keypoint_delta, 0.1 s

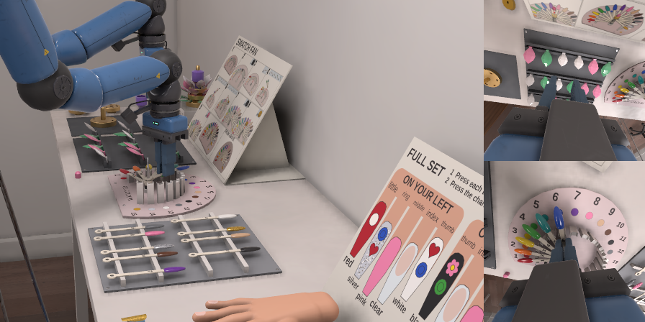R -158 554 1663, 0 100 -1, 74 0 -67, 7. L -214 460 1962, 1 100 0, 27 0 -96, 31. Base. Camera 594, 0 31 95, 100 -1 0

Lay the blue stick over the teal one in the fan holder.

R500500500490499509510499491 B500500500
